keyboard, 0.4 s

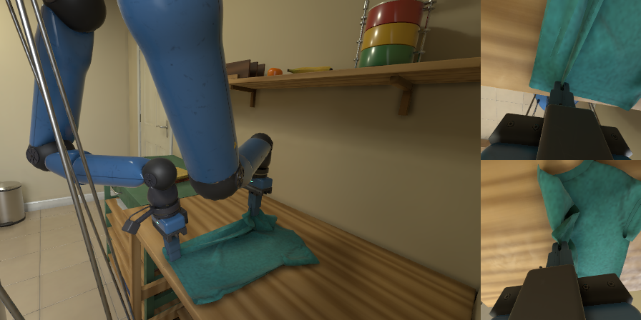R 70 315 694, 0 100 0, 66 0 -75, 4. L -143 371 517, 13 99 11, 66 0 -75, 4. Base. Camera 397, 2 21 98, 100 -8 0

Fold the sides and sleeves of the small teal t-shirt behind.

R> a11 f13 w15 q10 x4 L> z2
